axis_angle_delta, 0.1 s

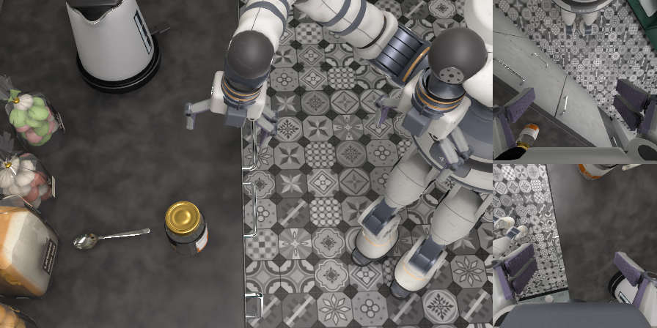R 429 -304 124, 11 -16 -98, 62 -76 19, 120. L 279 -33 205, 0 0 -100, 0 100 0, 120. Camera 779 98 1024, -32 -33 -89, -69 72 -2

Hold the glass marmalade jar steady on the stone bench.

right position: 0.4 -0.4 0.4; rotation: 0.35 -0.34 -0.87 16.0
left position: 0.0 0.0 -0.1; rotation: 0.71 0.70 0.10 0.1
